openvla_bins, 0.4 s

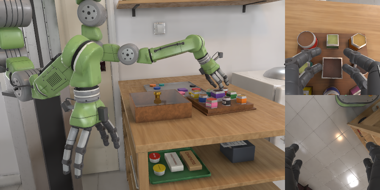R -124 154 582, 4 96 27, 49 -25 83, 126, tips 18 -74 147, 18 74 147, -18 74 147, -18 -74 147. L 388 -54 1132, 60 73 34, 23 25 -94, 42, tips 18 28 147, 18 -30 147, -18 -29 147, -18 29 147. Base. Camera 1226, -4 -96 -27

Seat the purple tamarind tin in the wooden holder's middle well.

128 128 128 128 128 128 255 128 128 128 128 128 128 128 128 128 128 128 128 128 128 128 128 128 128 29 128 124 128 128 132 128 128 132 128 128 124 128 128 128 128
